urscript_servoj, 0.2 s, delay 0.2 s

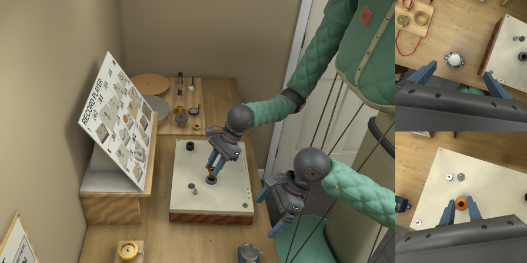R joints 11 8 -41 112 4 -89 20, 619 84 951, 42 18 -89, 40 -92 0, 28. L joints -15 30 -1 135 21 -91 22, 515 341 1009, 42 0 -91, 0 -100 0, 110. Torso joints 943. Base. Camera 819 925 1790, -13 -77 -62, -99 14 4
servoj([0.1833, 0.1323, -0.7241, 1.9539, 0.0626, -1.5504, 0.3548]) # right
rq_move(189) # right
servoj([-0.2597, 0.5192, -0.0262, 2.3573, 0.3732, -1.5851, 0.3766]) # left
rq_move(0) # left
set_torso([0.943])
set_base([0.000, 0.000, 0.0000])

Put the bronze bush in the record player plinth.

servoj([0.1810, 0.1306, -0.7229, 1.9374, 0.0695, -1.5346, 0.3524]) # right
rq_move(255) # right
